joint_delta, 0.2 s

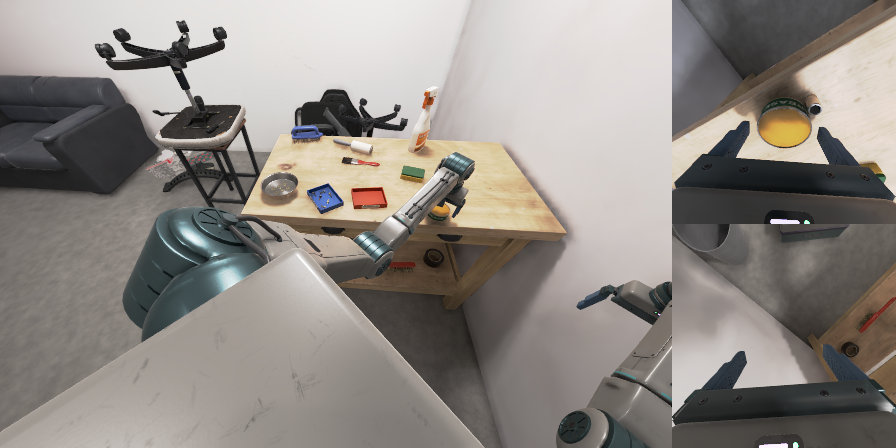R joints 46 0 66 0 -113 0, 724 -240 56, 0 0 -100, 0 100 0, 110. L joints 44 1 67 -2 -96 9, 771 259 40, 25 5 -97, -18 98 0, 97. Torso joints 795. Camera 106 60 623, 42 50 -76, 76 -65 0

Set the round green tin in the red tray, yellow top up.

R499500500500500500500 L493500488500518501500
